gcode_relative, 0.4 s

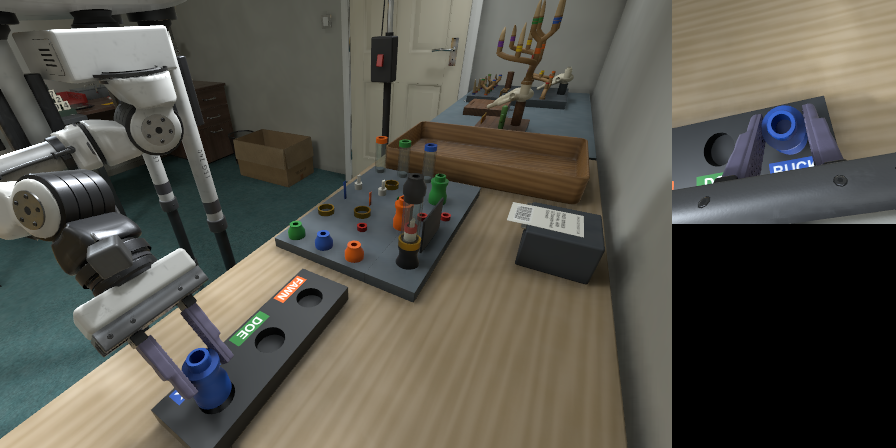R 706 -246 81, 70 2 -71, 3 -100 0, 36. Camera 947 -325 387, -50 68 -54, 82 57 -4

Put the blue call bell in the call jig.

G91 G1 X2.4 Y0.5 Z-8.4 A0.0 B0.0 C0.0 S26.3
